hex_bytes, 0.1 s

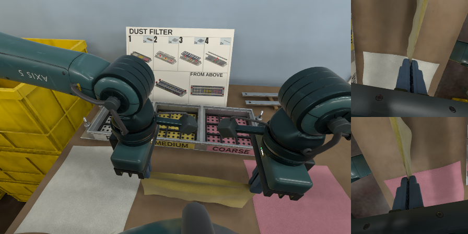R 159 328 155, -1 100 0, 15 0 99, 2. L -64 329 188, 0 100 -1, -16 -1 -99, 2. Base. Head 6 43. Camera 464, 0 68 73, 100 0 0

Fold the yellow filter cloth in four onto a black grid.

800800800800800800FFF800800800800800800FFF800800800800800
